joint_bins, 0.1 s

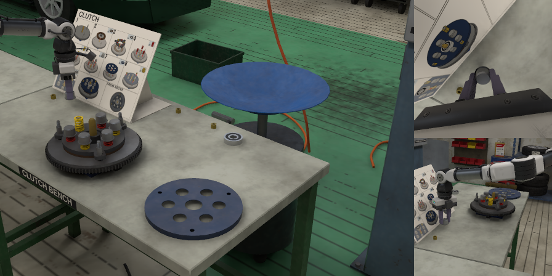R joints -81 84 101 76 -87 -78 23, 677 404 50, 0 0 -100, -33 -94 1, 30. Torso joints 661. Base. Camera 63 -1258 820, 51 71 -48, 82 -57 1

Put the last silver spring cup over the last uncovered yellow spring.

123 133 129 147 127 127 115 49 127 128 128 128
